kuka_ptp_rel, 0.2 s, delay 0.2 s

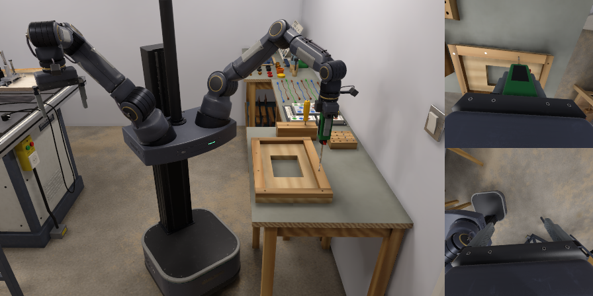R joints -30 -28 -41 91 -39 104 -20, 206 -484 401, 0 0 -100, 0 -100 0, 110. L joints 22 38 25 70 -36 77 63, 555 327 230, 0 0 -100, 82 -57 0, 42. Torso joints 587. Base. Camera 1305 -619 810, -73 47 -49, 56 83 -2

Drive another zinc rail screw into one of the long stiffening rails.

L: PTP_REL {A1 0.31, A2 0.71, A3 -0.51, A4 1.19, A5 -0.30, A6 -1.93, A7 0.37}
L: GRIP(31.9)
